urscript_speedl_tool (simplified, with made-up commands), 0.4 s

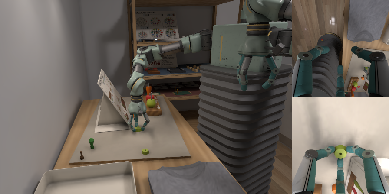R -54 479 976, 0 100 0, -96 0 29, 35, tips 0 -26 147, 22 13 147, -22 13 147. L 329 166 632, 0 100 0, -77 0 -64, 66, tips 0 41 146, 36 -21 146, -35 -20 146. Base. Camera 1306, -1 30 95, 100 3 0

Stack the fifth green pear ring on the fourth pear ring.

right: speedl(in_tool([0.001, 0.000, -0.001, 0.00, 0.00, 0.00]), a=5)
right: rq_move(231)
right: set_thumb([0.000, 0.049, -0.026])
right: set_index([-0.063, -0.037, -0.038])
right: set_middle([0.060, -0.035, -0.036])
left: speedl(in_tool([0.000, 0.000, 0.000, 0.00, 0.00, 0.00]), a=5)
left: rq_move(137)
left: set_thumb([0.000, 0.000, 0.000])
left: set_index([0.000, 0.000, 0.000])
left: set_middle([0.000, 0.000, 0.000])
set_base([0.000, 0.000, 0.000])
